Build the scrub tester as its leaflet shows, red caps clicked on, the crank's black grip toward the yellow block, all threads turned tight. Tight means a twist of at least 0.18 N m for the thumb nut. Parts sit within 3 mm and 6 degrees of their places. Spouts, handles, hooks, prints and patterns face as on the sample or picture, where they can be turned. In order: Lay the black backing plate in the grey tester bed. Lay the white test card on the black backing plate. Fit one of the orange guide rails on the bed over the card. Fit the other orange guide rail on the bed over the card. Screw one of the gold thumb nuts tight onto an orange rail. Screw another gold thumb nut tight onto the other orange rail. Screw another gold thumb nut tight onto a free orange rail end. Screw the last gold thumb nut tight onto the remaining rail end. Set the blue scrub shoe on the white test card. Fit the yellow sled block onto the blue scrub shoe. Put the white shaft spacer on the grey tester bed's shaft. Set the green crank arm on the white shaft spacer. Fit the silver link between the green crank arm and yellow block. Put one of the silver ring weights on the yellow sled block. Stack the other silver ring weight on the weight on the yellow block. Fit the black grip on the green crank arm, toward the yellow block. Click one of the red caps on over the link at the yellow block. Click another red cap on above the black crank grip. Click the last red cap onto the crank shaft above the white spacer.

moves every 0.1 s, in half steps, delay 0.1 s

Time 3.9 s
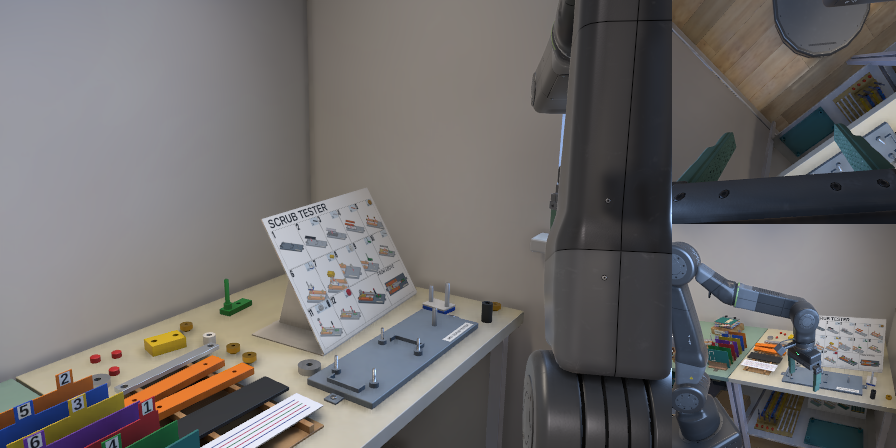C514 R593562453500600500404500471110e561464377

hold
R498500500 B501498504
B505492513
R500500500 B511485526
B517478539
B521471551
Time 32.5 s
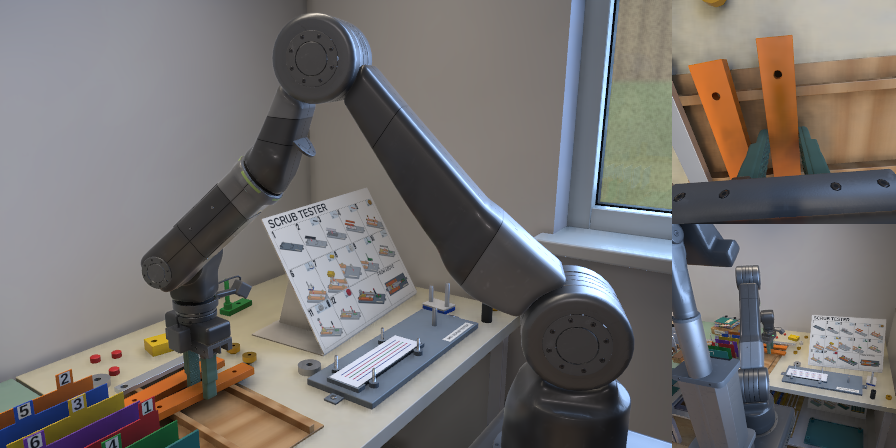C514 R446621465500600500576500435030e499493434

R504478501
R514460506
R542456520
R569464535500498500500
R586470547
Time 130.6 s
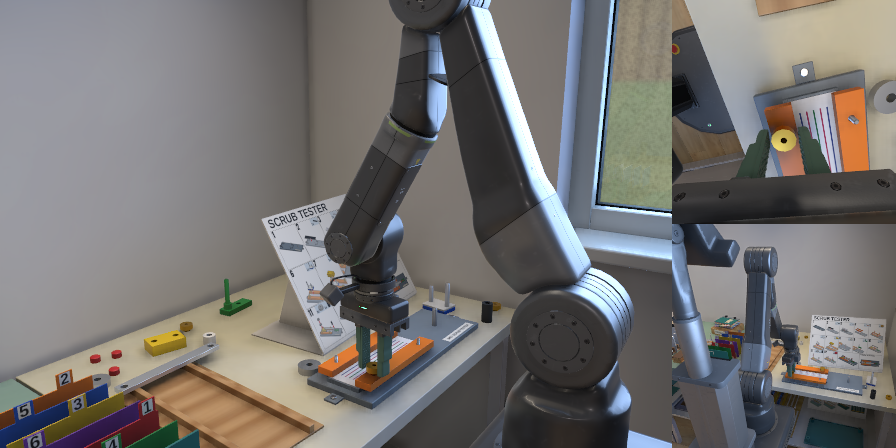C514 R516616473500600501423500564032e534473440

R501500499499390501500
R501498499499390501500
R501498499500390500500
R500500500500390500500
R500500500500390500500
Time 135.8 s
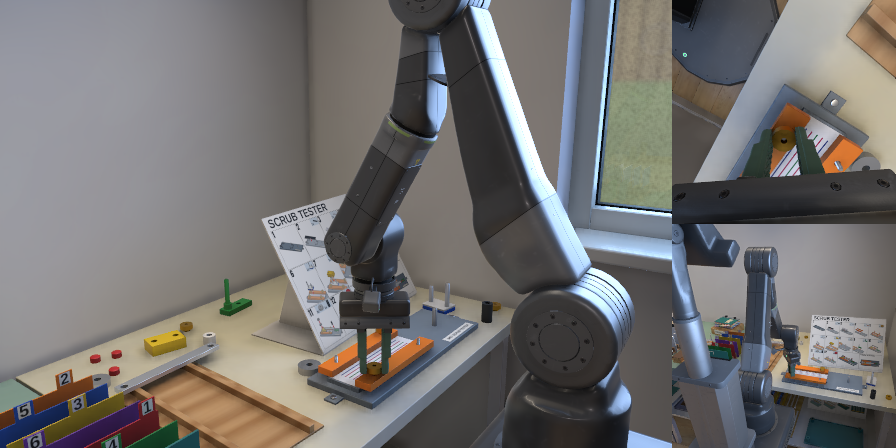C514 R516616472500600500401500511024e534473440

R500500500501610499500
R500500500501610499500
R500500500501610499500
R500500500501610499500
R500500500500610500500
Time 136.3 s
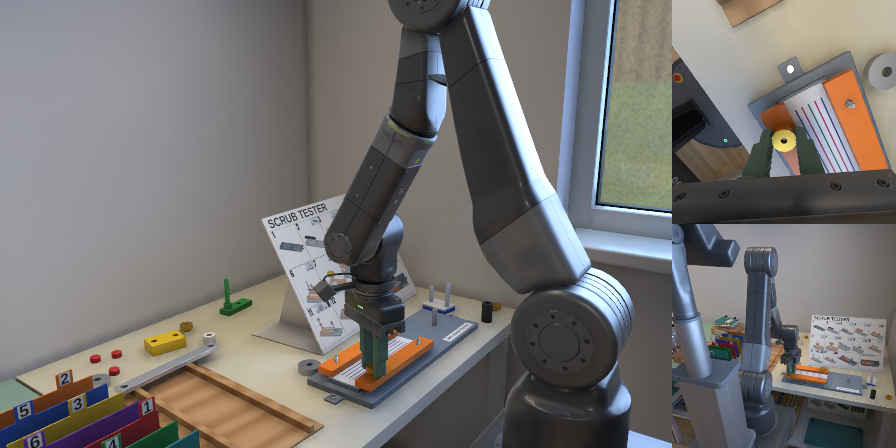C514 R516616473501600500459500591024e534473440

R501500499500610500500
R501500499500602500500
R501500499500564500500
R501500499501524499500
hold
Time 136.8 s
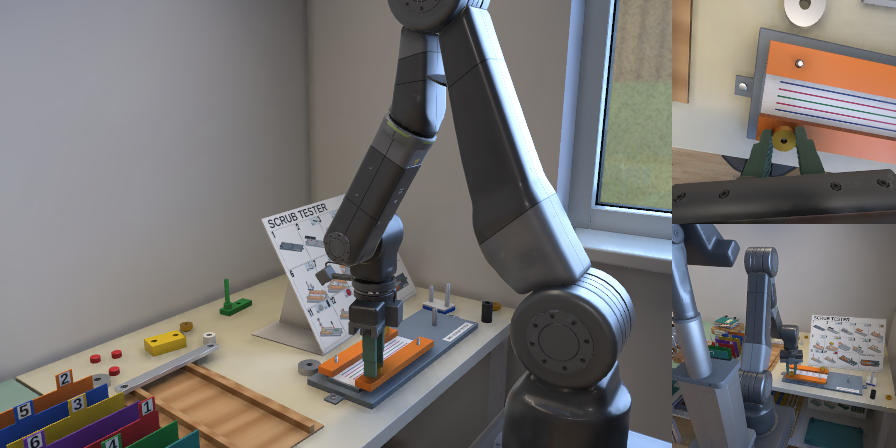C514 R516616473501600500537500593024e534473440

hold
R501500499500500500510
R501500499500500500508
hold
hold
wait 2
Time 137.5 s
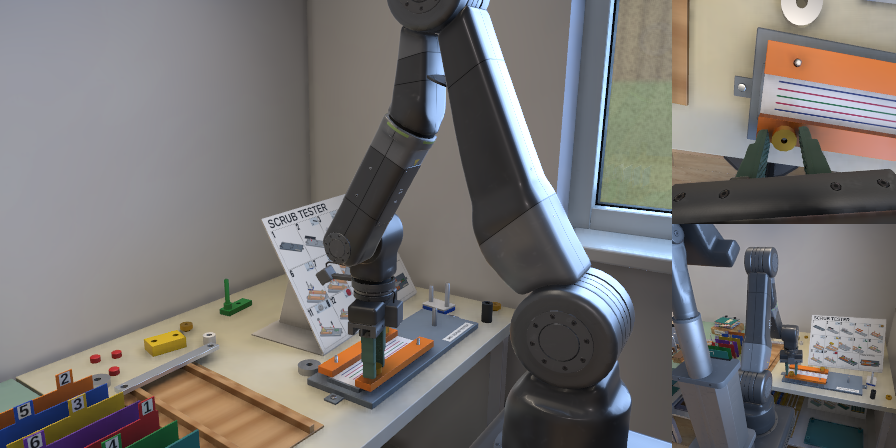C514 R516616473501600500538500592032e534473440

R500498500501492501500
R500498500501452501500
R501500499500412500500
R501500499499394499500
R501500499499390499500
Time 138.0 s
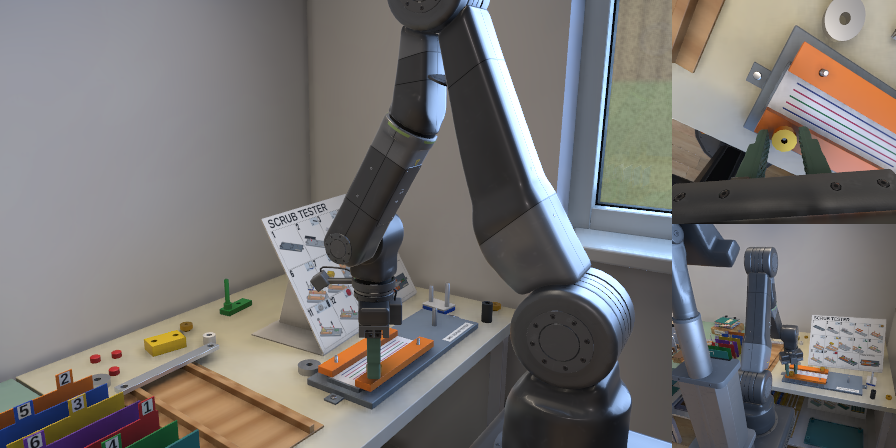C514 R516616472501600500495500600032e534473440

R500498500500390500500
R500498500499390501500
R503500500499390501500
R503500500500390500500
R501500499500390500500
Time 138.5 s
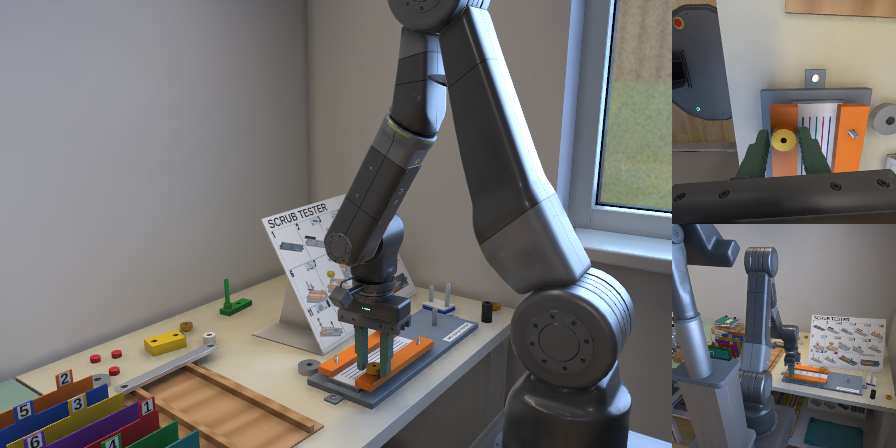C514 R516616473500600500411500546032e534473440

R499498499500390500500
R500498500500390500500
R501500499499390499500
R501500499499390499500
R500500500500390500500
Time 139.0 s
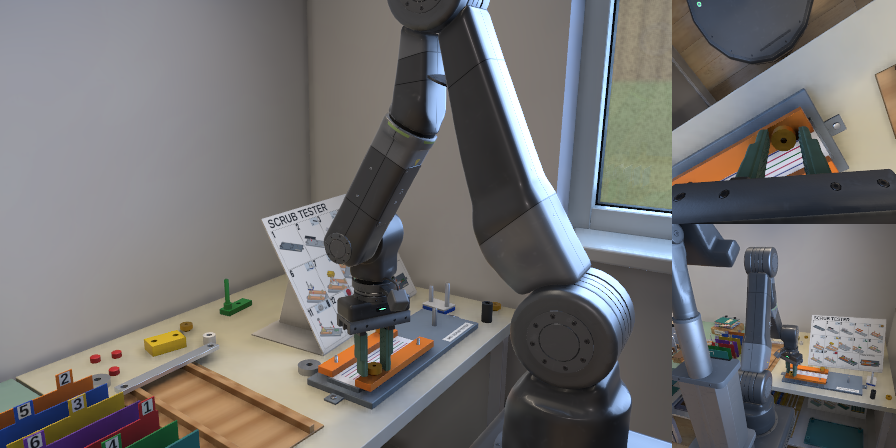C514 R516616472501600500416501446032e534473440

R500498500500390500500
R501498499500390500500
R501500499500390500500
R503500500500390500500
R501500499499390499500
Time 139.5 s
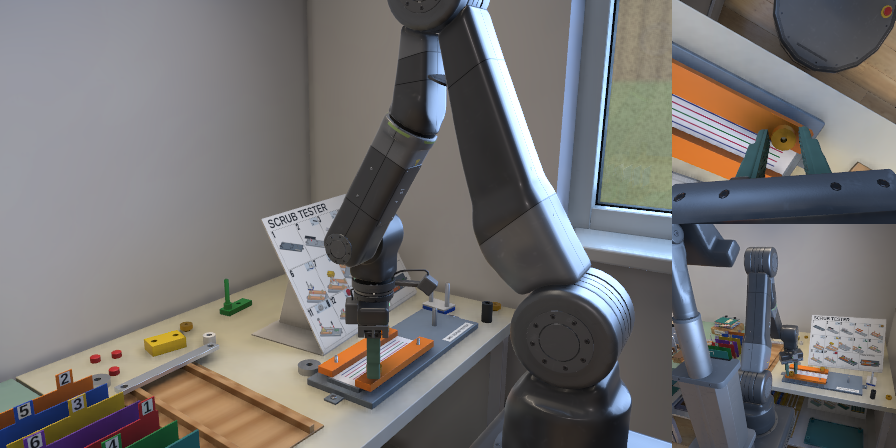C514 R516616473501600500504500400032e534473440

R501498499499390499500
R500498500500388500500
R500500500499390501500
R501500499499390501500
R500500500500390500500
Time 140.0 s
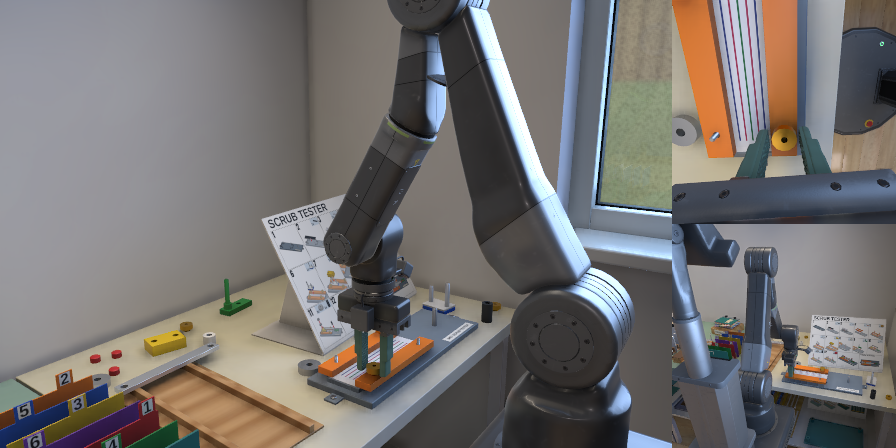C514 R516616473501600500588499453032e534473440

R500498500500390500500
R501498499500390500500
R501500499500390500500
R501500499500398500500
R500500500500436500500
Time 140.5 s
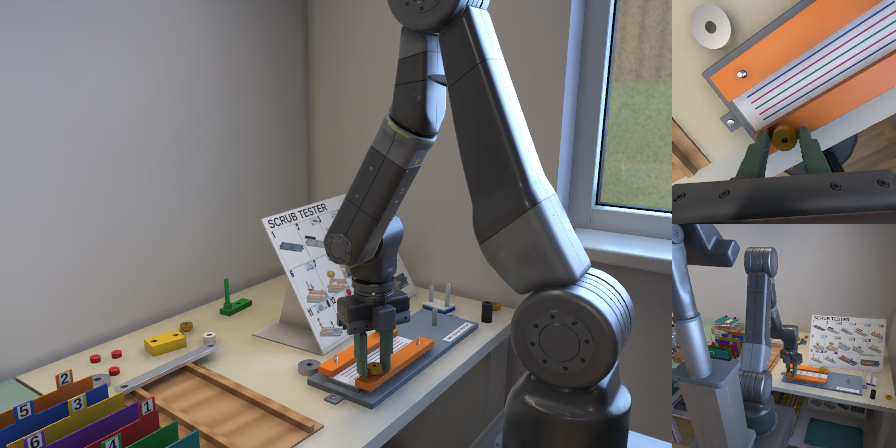C514 R516616472501600500585499552032e534473440

R501498501500476500500
hold
R501500499500502500489
hold
hold
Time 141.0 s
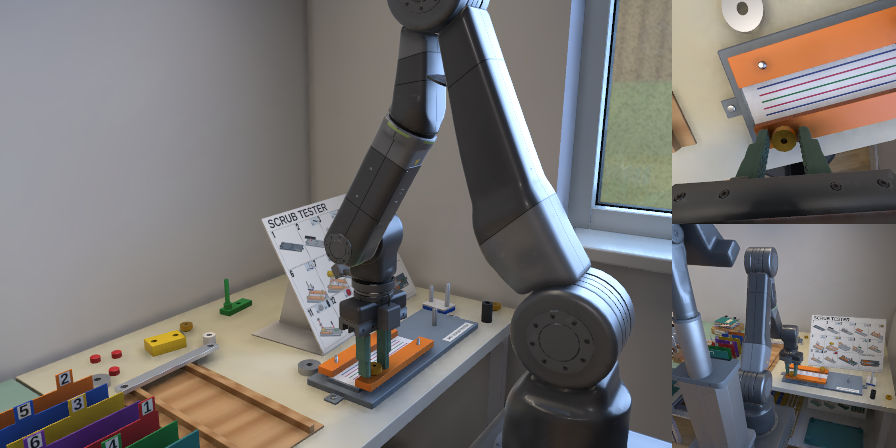C514 R516616473501600500574499567032e534473440

hold
hold
hold
R501498499500546500493
R501498499500592500504
R501498499501608501500
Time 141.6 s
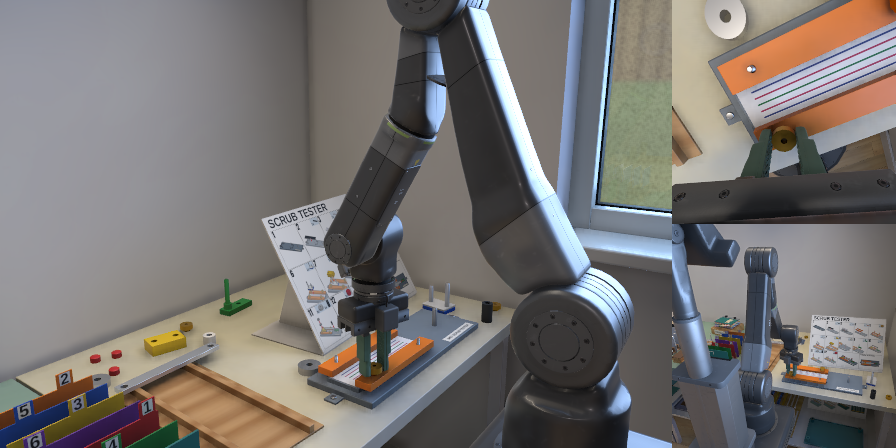C514 R516616473501600500588499547026e533473440

R501498499501610501500
R501498499501610501500
R500498500501610501500
R499498499501610501500
R499498499501610501500
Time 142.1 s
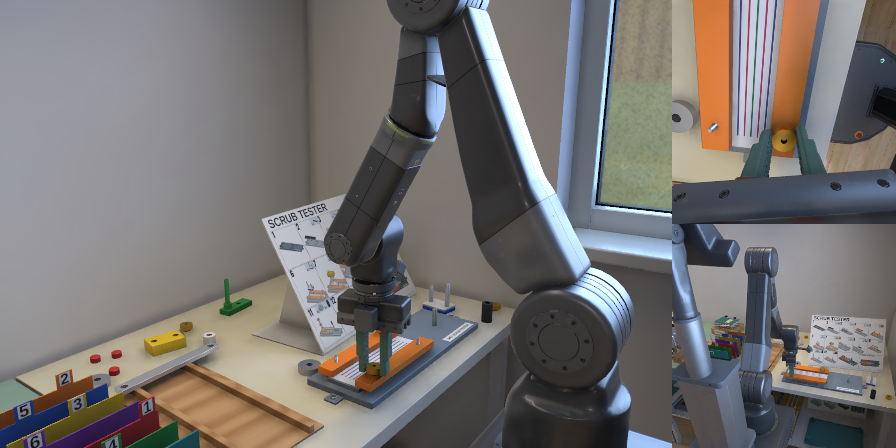C514 R516616473501600500586499449026e534473440

R499498499503610500500
R500498500503610500500
R500498500501610501500
R500498500501610501500
R500498500503610500500
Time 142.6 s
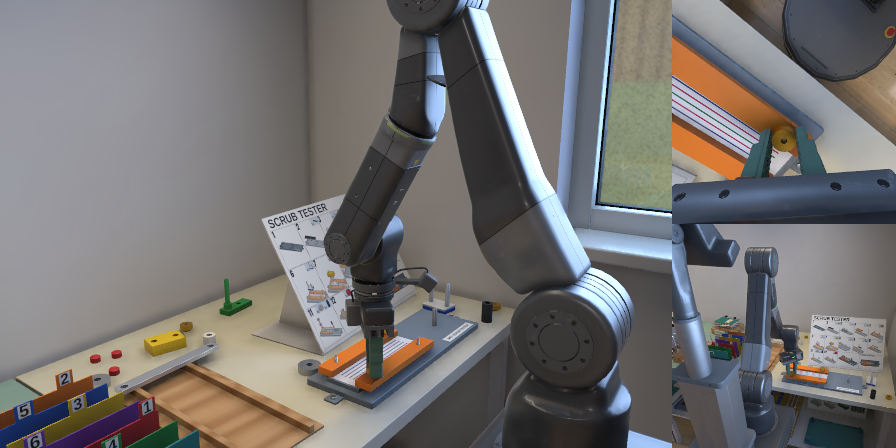C514 R516616473501600499499499400026e533473441

R500498500503610500500
R500498500503610500500
R500498500503610500500
R500498500503610500500
R500498500501610499500
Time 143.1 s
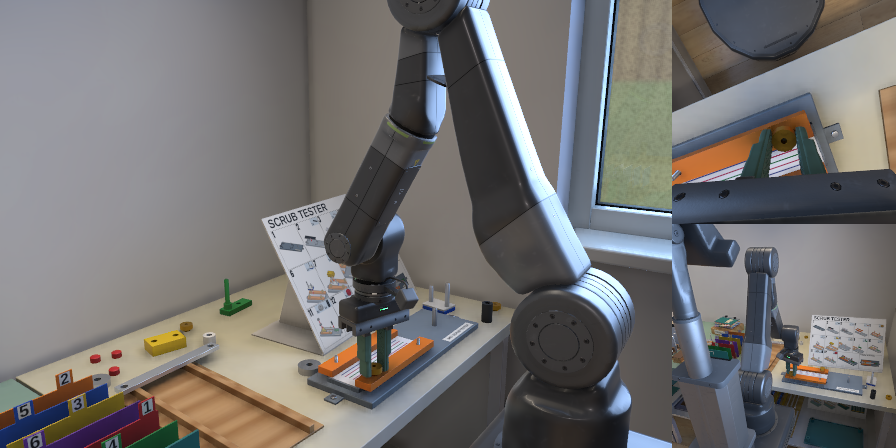C514 R516617472500600499413500450026e534473441

R500498500501610499500
R500498500501610499500
R500498500501610499500
R500498500501610499500
R500498500500610497500
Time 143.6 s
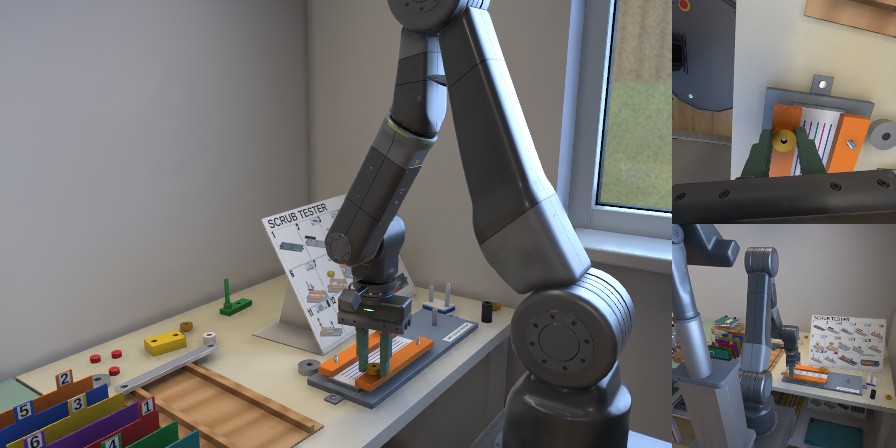C514 R516617472500600500413500550026e534473441

R500498500500610497500
R500498500501610499500
R500498500501612499500
R500498500500612500500
R500498500500602500500
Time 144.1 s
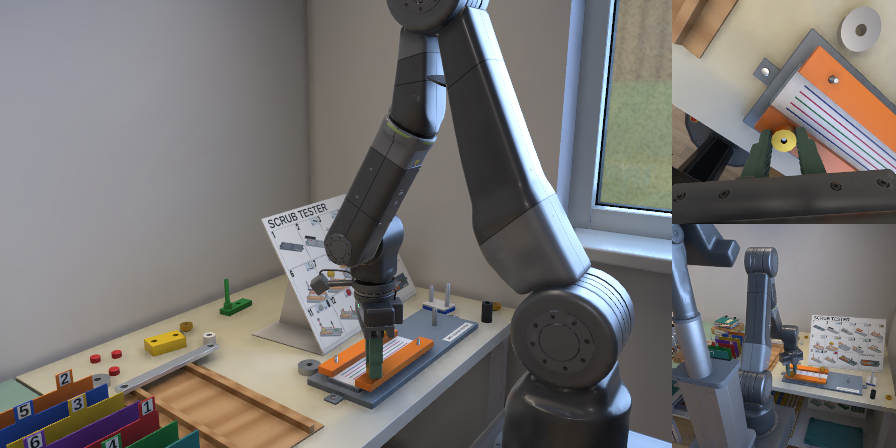C514 R516617473500600500500500600026e533473440

R501498499500564500500
hold
hold
R501498499500500500500
hold
R501498499500500500510
R501498499500500500506
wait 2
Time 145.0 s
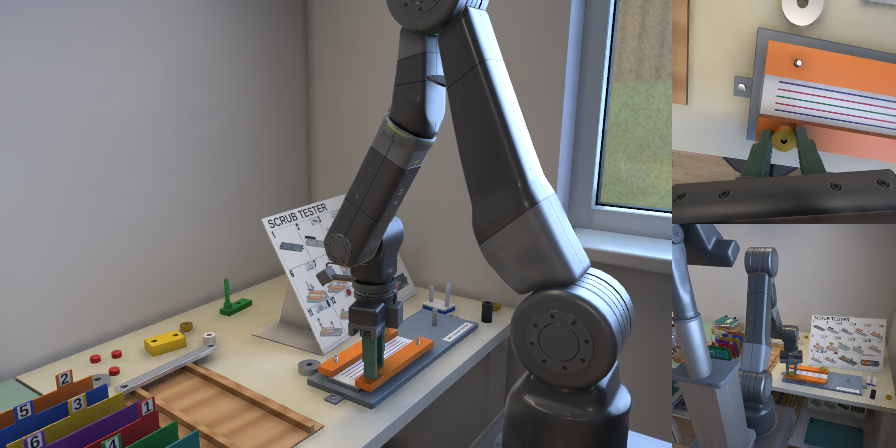C514 R516617473500600500538500593026e533473440

hold
hold
R500500500500492500500
R500500500500454500500
R500500500500412500500
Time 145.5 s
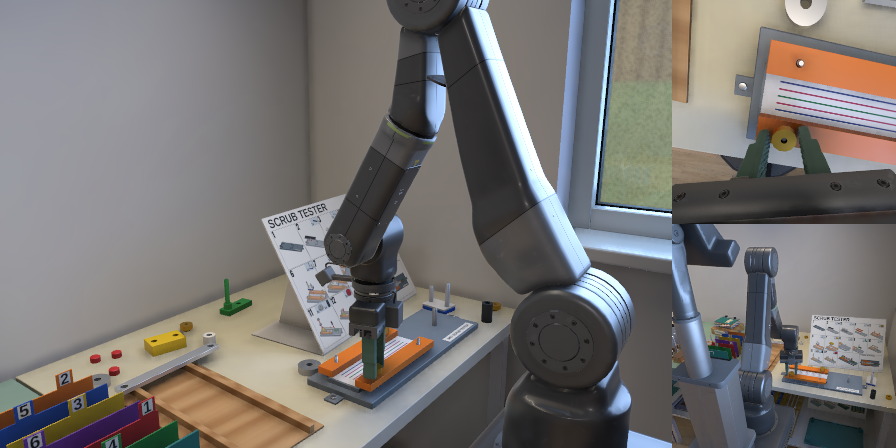C514 R516617473501600500531500595032e533473440

R501498499500394500500
R501498499500390500500
R501500499500390500500
R501500499500390500500
R501498499499390499500
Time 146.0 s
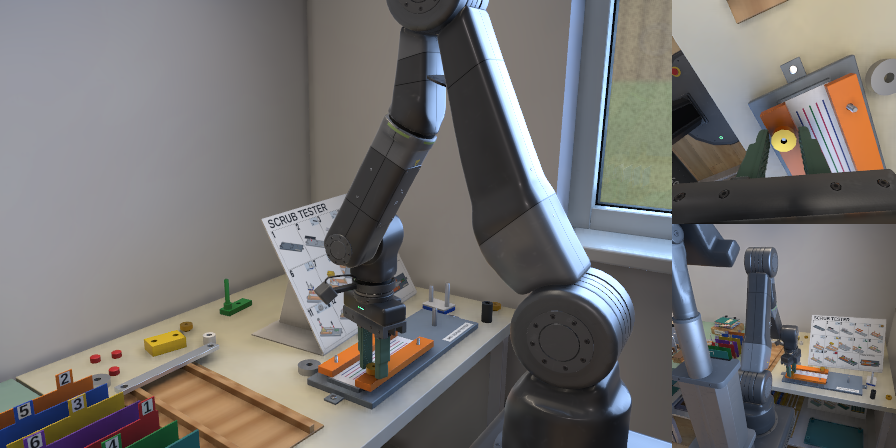C514 R516617473500600500437500578032e533473440

R500498500499390499500
R500500500500390500500
R501500499499390501500
R501500499499390499500
R501498501500390500500
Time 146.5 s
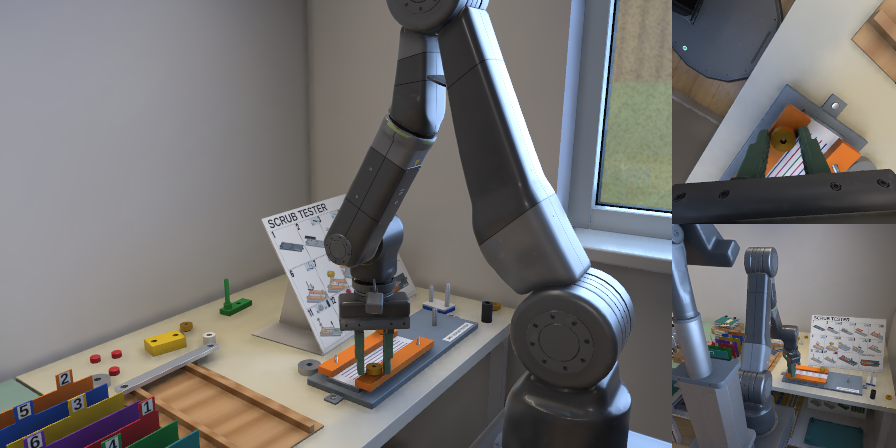C514 R516617472500600500401500485032e533473440

R500498500500390500500
R501500499500390500500
R501500499499390499500
R501498499499390499500
R500498500500390500500
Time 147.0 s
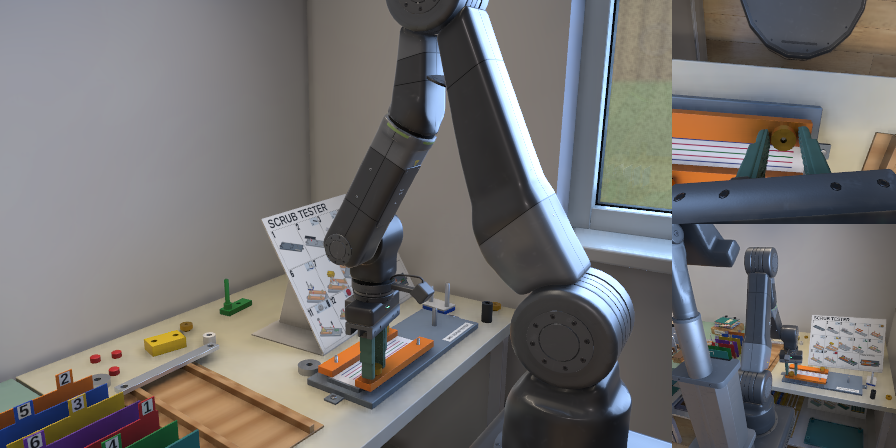C514 R516617473501600500463500407032e533473440

R500500500499390501500
R501500499500390500500
R501500499500390500500
R501498499500388500500
R501498501500390500500
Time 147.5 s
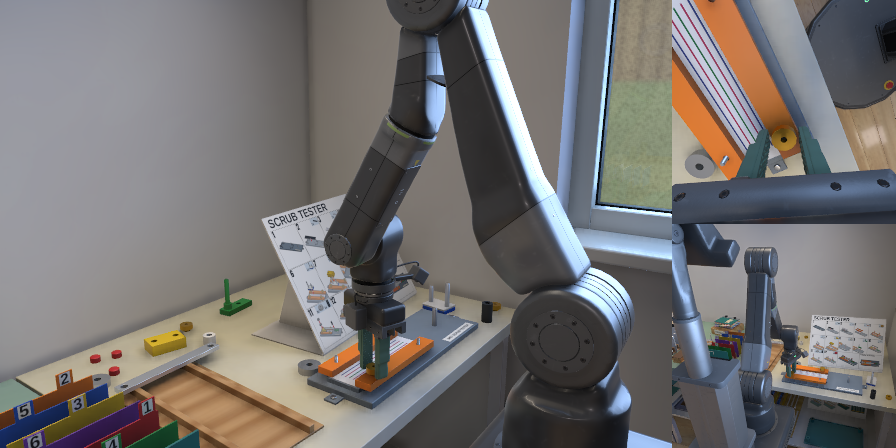C514 R516617472501600500562500421032e533473440

R501500499500390500500
R501500499499390499500
R501500499499390499500
R500498500499390501500
R500498500499390501500
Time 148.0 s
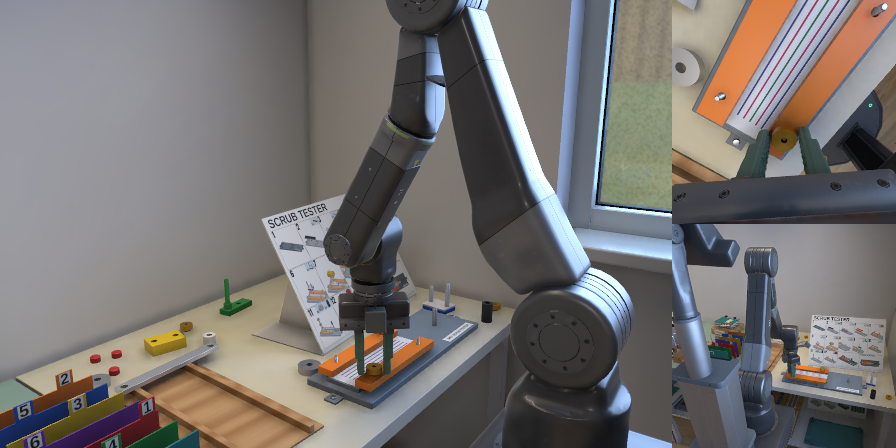C514 R516617472501600500599499514032e533473440

R500500500500398500500
R501500499500436500500
R501498499500476500500
hold
R500500500500500500490
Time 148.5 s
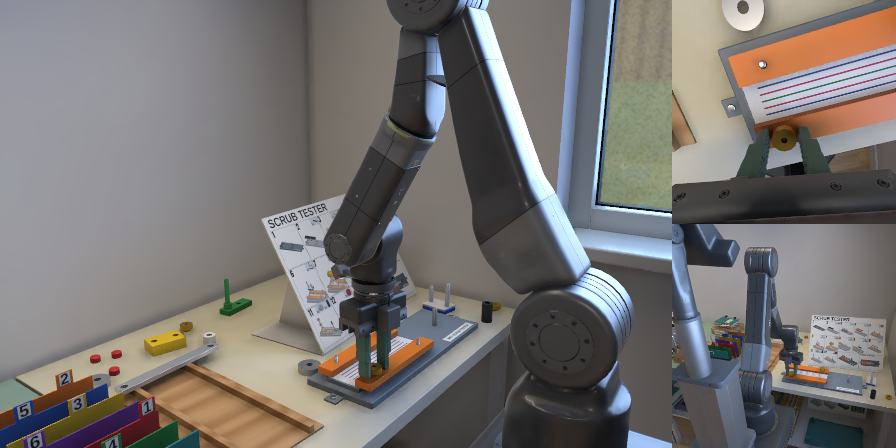C514 R516616473501600500574499568032e533473440

hold
hold
hold
hold
R501498499500500500495
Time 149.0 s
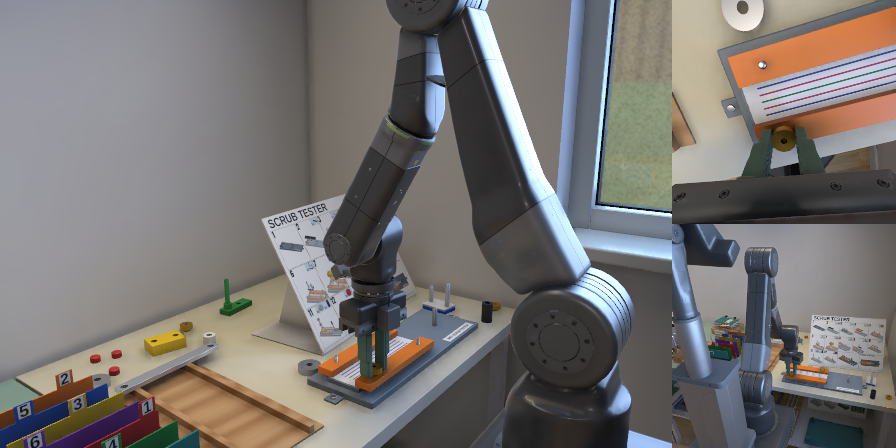C514 R516617473501600500574499568024e533473440

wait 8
R503498497501544501504
R503498497501588501500
R503498497500602500500
R503498497500602500500
R503498497500604500500
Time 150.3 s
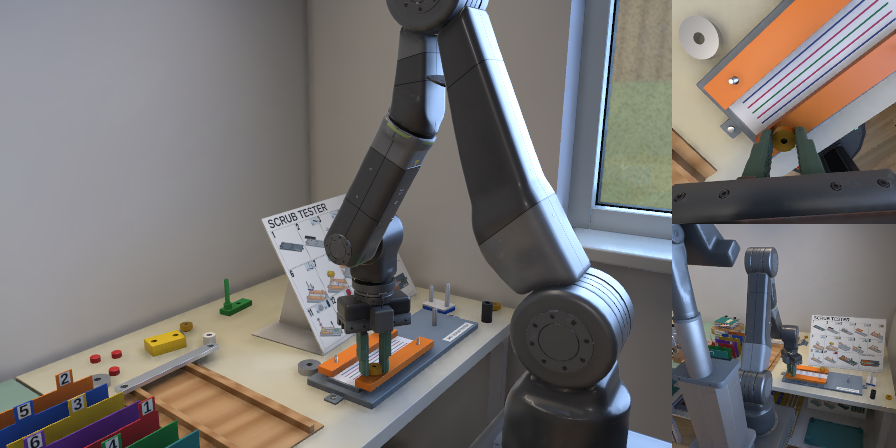C514 R516617473501600500597499523024e533473440

R501498499500604500500
R500498497501604501500
R500498497503602500500
R500498497501602499500
R500498497501602501500
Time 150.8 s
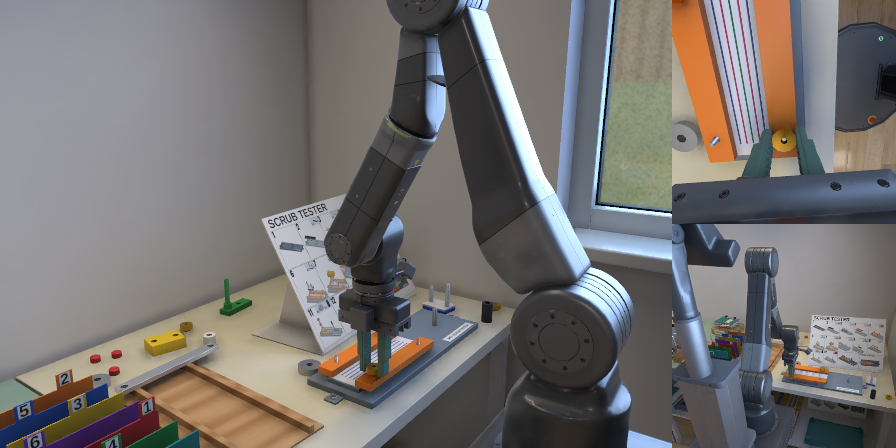C514 R516617473501600500574499433024e533473440

R500498497501602501500
R501498499501602501500
R501498499501602501500
R501498499501602499500
R501498499501602499500
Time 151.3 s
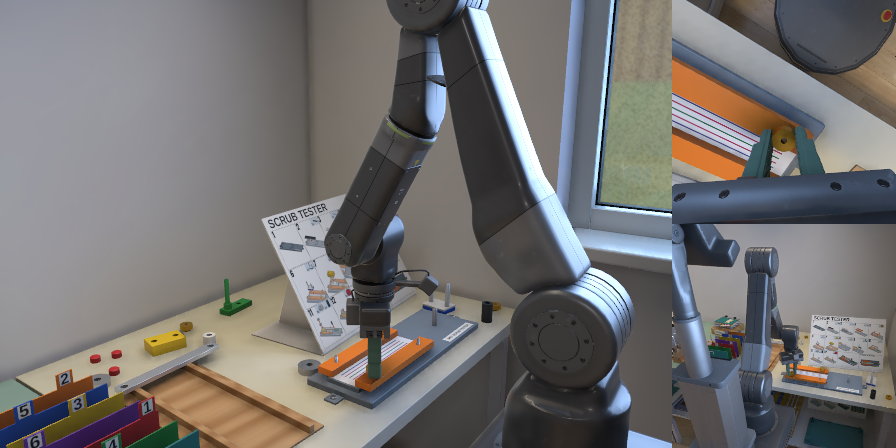C514 R516617473500600500487500401024e533473441

R501498499501604499500
R501498499501604499500
R501498499501602499500
R501498499501602499500
R501498499501602499500
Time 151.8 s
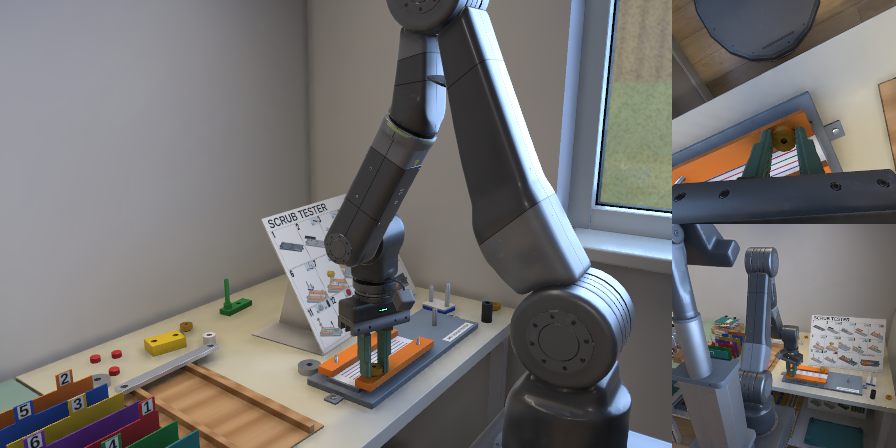C514 R516617472500600499411500455024e533473441

R501498499501602499500
R501498499501602499500
R501498499501602499500
R501498499501604499500
R501498499501604499500
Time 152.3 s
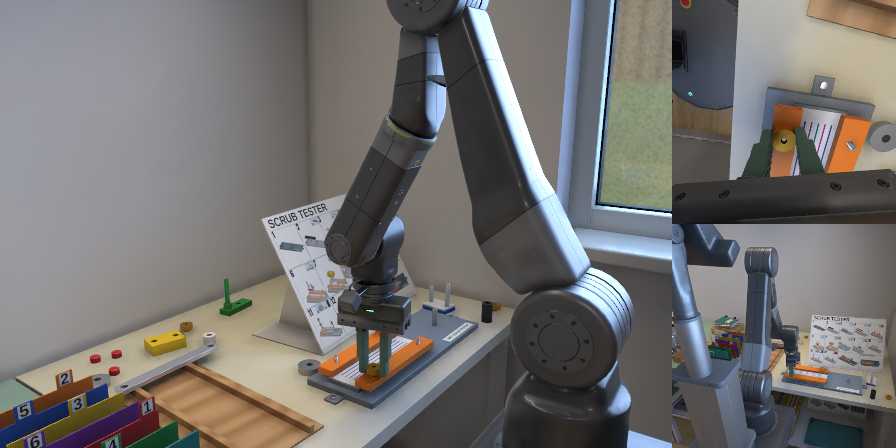C514 R516617472500600500412500547024e533473440

R501498499500598500500
R501498499500566500500
R503498500500528500504
R503498500500510500500
hold
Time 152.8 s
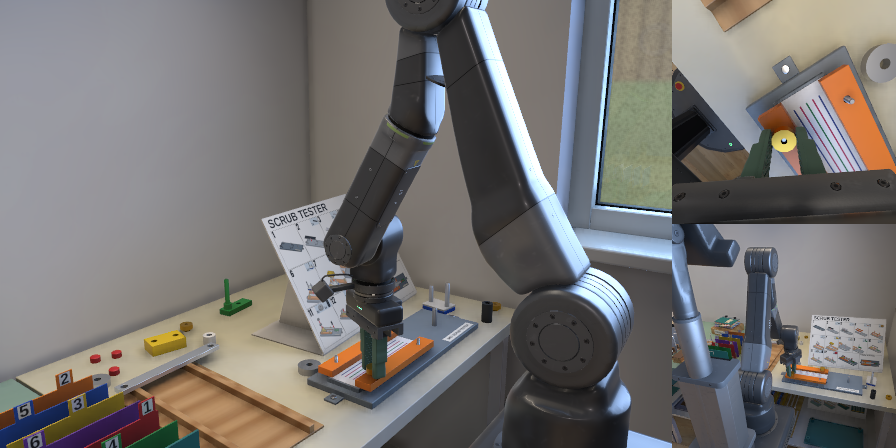C514 R516617472501600500457500590026e533473440

hold
hold
hold
hold
R503498500500548500500
R503498500500586500500
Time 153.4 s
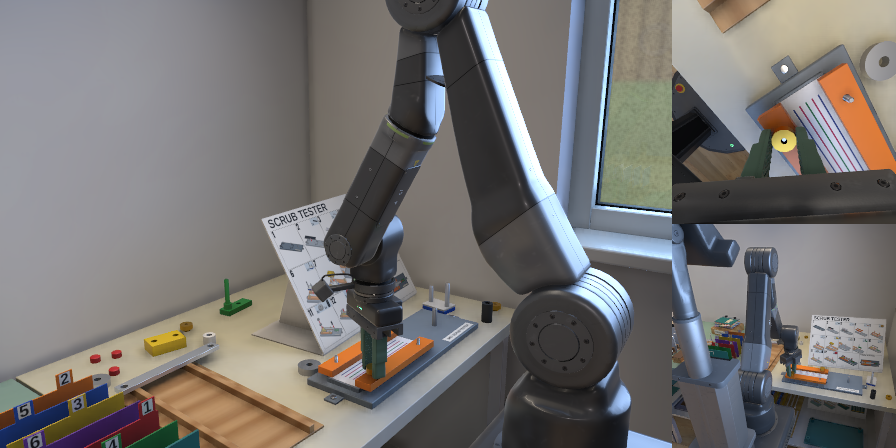C514 R516617473500600500459500591026e533473440

R501498499500566500500
R501498499500526500500
hold
R501498499500500500504
R501498499500500500510
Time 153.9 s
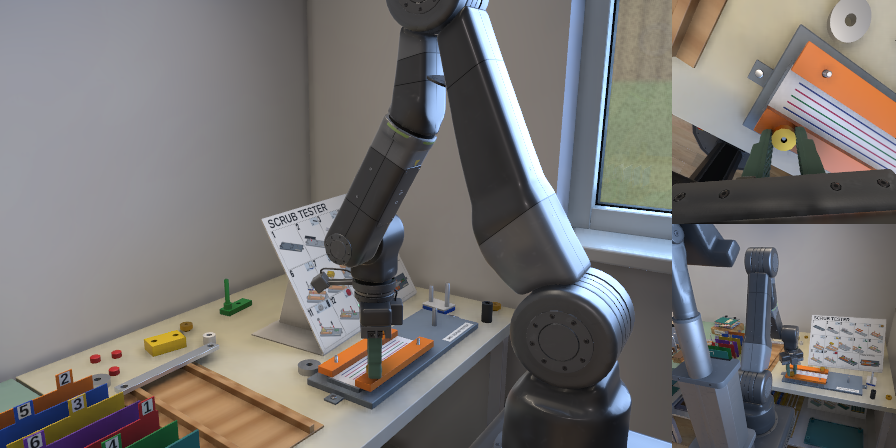C514 R516617473501600500500500600025e533473441

R501498499500500500509
hold
hold
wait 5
R496482501500496500500
R486466506500492500500
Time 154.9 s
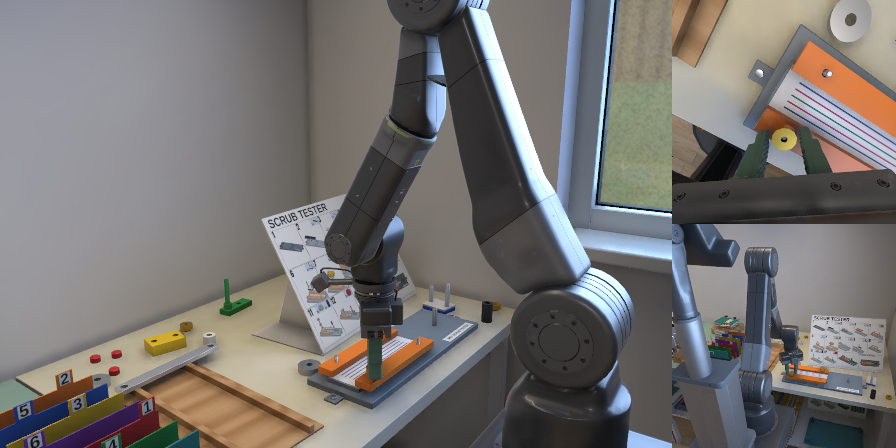C514 R516617472501600500500500600034e534473440

R466468514500482500500
R448478524500472500506
R435486531500466500500
R429488534500464500500
R429490534500464500500
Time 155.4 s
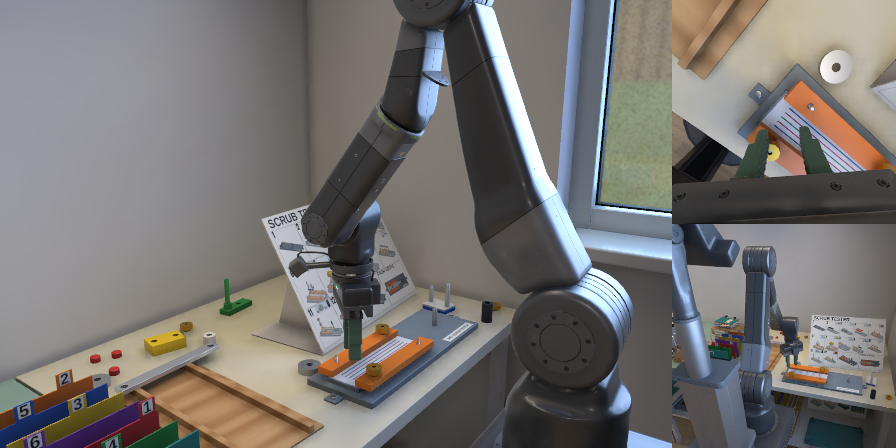C514 R505610478501600500480500598036e534472439

R431490532500464500500
R431492532500464500500
R429492534500464503500
R429492534500464503500
R431494532500464500500
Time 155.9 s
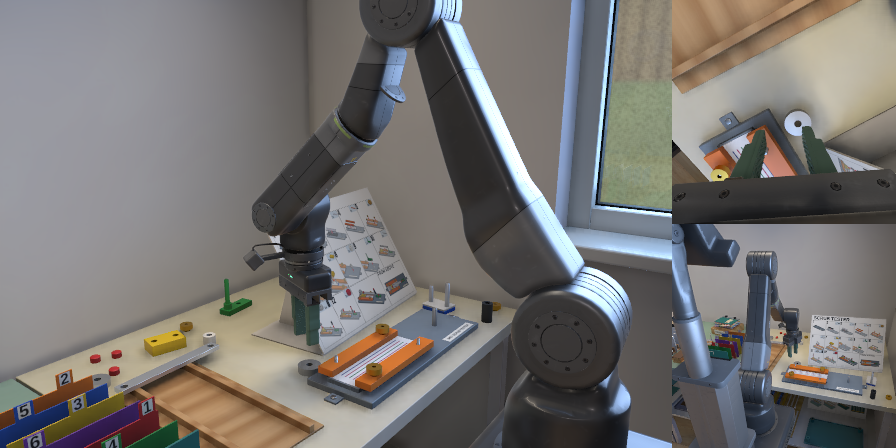C514 R485607487501600500448500586040e525478443

R431496532500464500500
R429496534501464501500
R432500537501464501500
R433504541500464500500
R436508547499464501500
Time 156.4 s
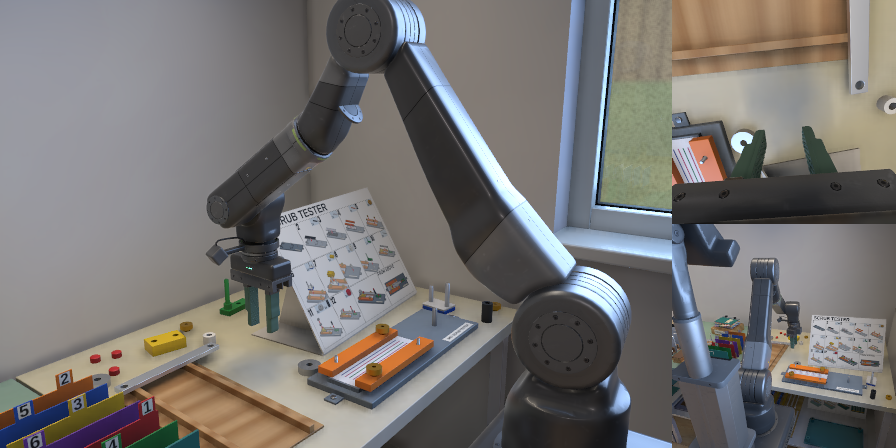C514 R466607497501600500422500563040e514486448

R441508548500464503500
R442510549501464501500
R443510551500464500500
R445512552500464500500
R446512554501464501500
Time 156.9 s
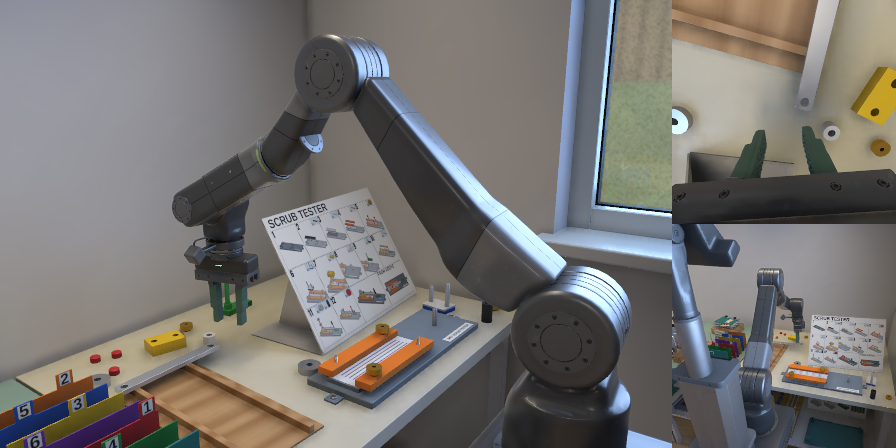C514 R449609510501600500405501532040e503499457

R446514554501464501500
R446514554501464501500
R446514554499464501500
R446514554499466501500
R448516552501466501500
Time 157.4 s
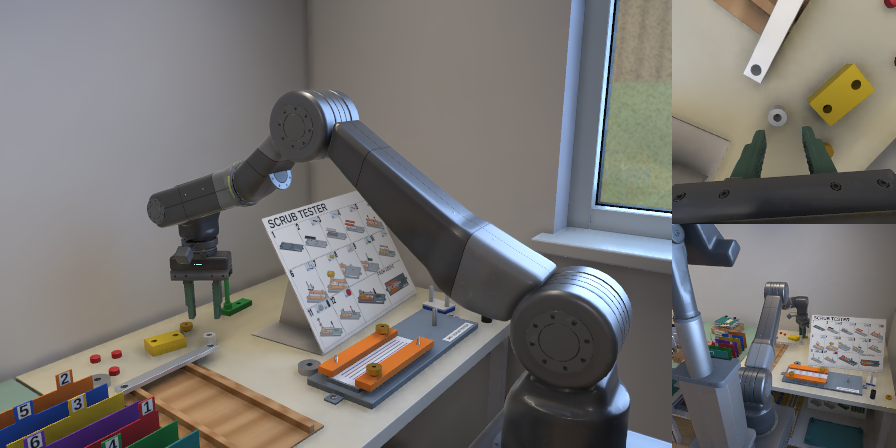C514 R433613525500600500400500498040e494517466

R452516548501468501500
R463514537501474501500
R473514527501480501500
R486506514
hold
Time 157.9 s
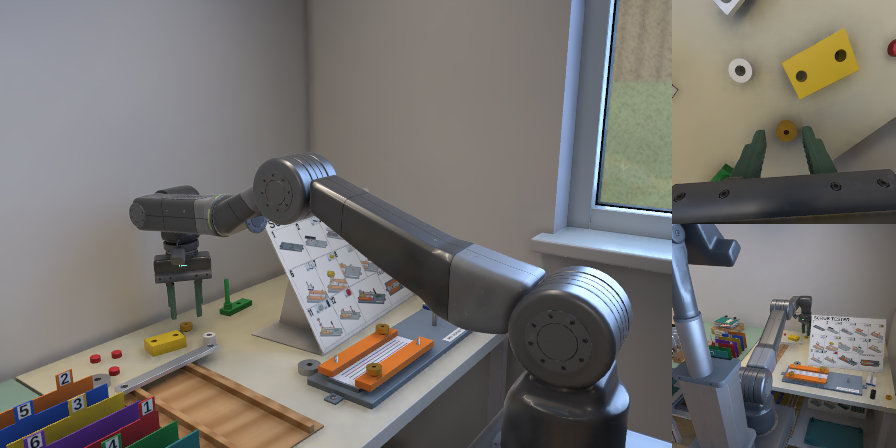C514 R422618537500600500404500471040e486541473

hold
hold
R503514497
R504528499
R504530499
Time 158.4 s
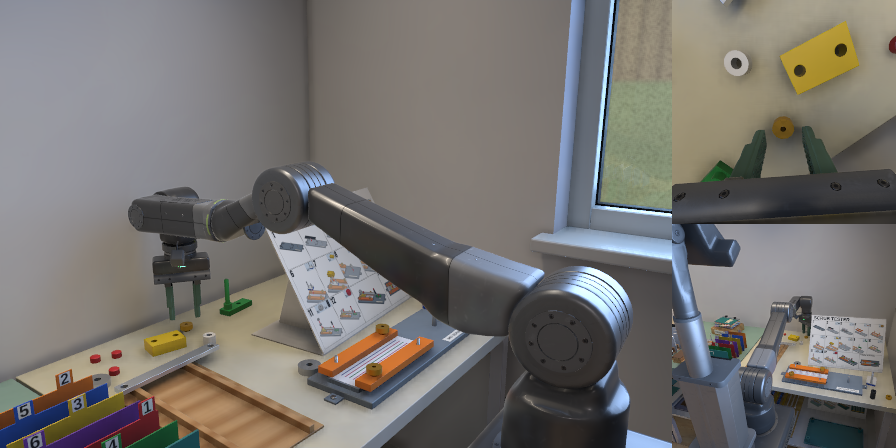C514 R421619537500600500404500471040e486543473

R501522499
R501512499
hold
hold
R501496499500500500482
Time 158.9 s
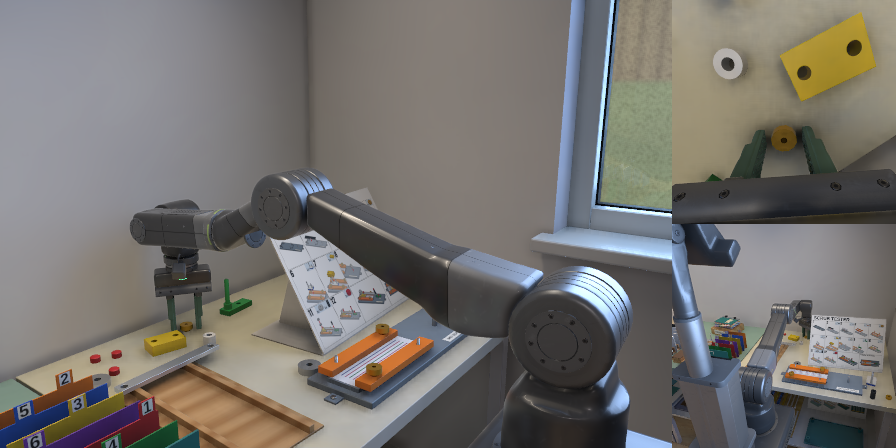C514 R421625537500600500404500471040e485545473

R501498499
hold
hold
R501498499500500500493
hold
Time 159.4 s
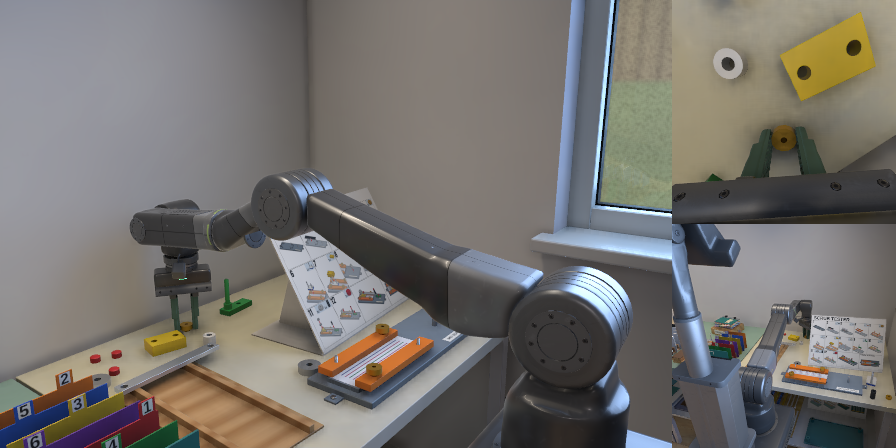C514 R421625537500600500404500471025e485545473

hold
hold
R504482496500496500500
R507464493500490500500
R520452480500482500500
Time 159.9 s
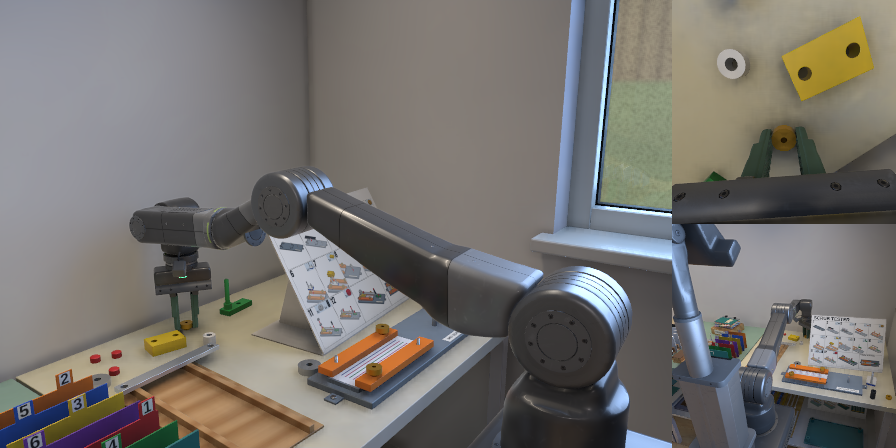C514 R421623537500600500405500469025e485544473

R535452465500474500500
R548452452500470500500
R555460442500466500500
R561470439500464500500
R564476436500464500500
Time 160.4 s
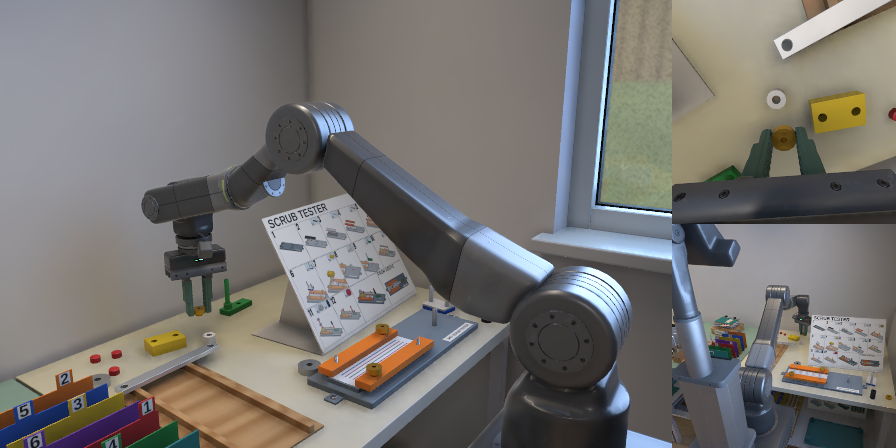C514 R433611526500600500417500444025e493519467

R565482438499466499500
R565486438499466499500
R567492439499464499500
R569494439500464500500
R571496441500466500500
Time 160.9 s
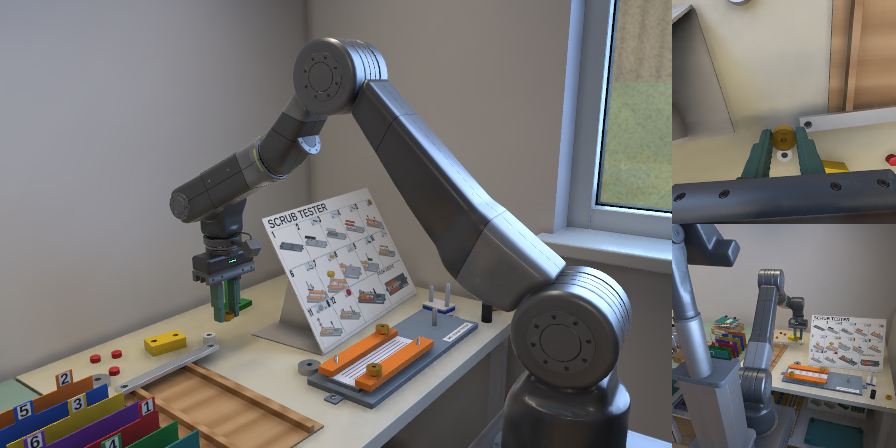C514 R450608509500600500440500420025e504498457

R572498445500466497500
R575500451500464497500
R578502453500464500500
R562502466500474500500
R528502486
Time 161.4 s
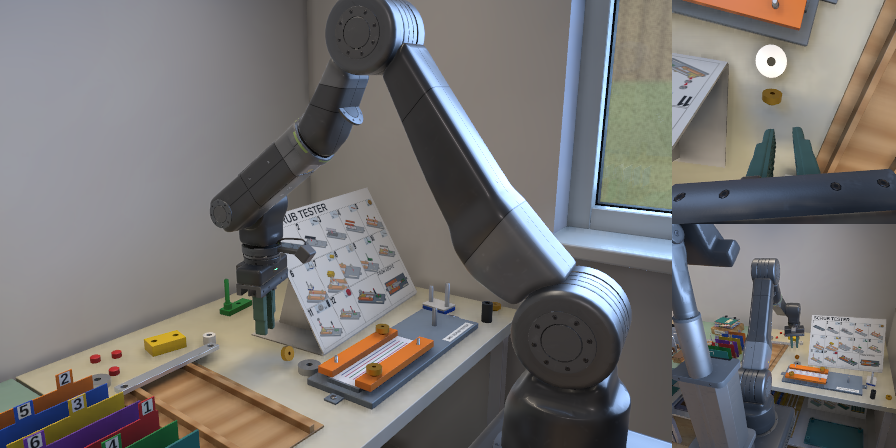C514 R470608495500600500470500405019e515485448

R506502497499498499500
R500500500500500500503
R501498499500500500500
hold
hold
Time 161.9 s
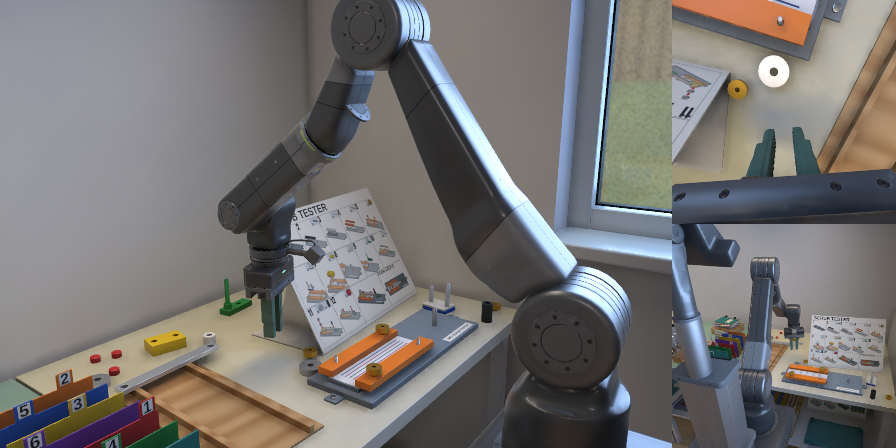C514 R472609494500600500472500404020e517484448

hold
R504500501500492500515
R508504503501484499500
R511506506504478499500
R513506507506472497500
